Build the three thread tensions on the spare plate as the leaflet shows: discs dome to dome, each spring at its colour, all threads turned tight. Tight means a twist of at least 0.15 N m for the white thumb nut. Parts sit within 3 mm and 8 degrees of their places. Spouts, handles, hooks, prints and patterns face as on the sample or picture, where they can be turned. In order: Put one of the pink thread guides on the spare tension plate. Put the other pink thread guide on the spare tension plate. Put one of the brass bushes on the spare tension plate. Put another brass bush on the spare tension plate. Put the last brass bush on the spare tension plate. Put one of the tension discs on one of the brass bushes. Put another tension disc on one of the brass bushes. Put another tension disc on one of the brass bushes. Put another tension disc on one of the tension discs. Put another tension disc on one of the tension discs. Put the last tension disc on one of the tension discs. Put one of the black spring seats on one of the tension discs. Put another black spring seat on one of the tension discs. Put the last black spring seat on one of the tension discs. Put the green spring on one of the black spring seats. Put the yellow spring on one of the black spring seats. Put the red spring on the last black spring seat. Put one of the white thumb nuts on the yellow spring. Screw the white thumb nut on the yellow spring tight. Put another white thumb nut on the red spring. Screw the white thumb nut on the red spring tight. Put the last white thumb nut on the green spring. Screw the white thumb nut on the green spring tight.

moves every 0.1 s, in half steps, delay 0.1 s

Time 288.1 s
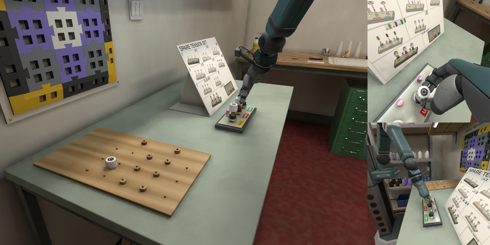C525 R554573460460591490534525591018t509531623i523564625m507565625e580453381

R496504500500508504500
hold
hold
Rt513515496i499492498m499488496
Rt505505499i500497499m500496498
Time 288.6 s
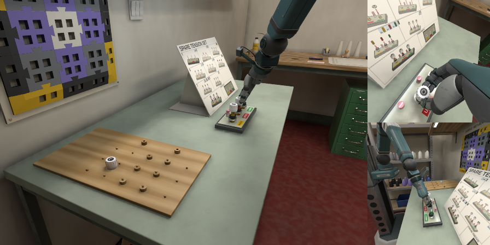C525 R554573459458591492537525590018t509532623i523564625m507565625e581452381

Rt500499500i500501500m500501500
Rt501497500i500503500m500503500
Rt502495500i499505500m500505500
R497502501t505492501i500508500m500508500
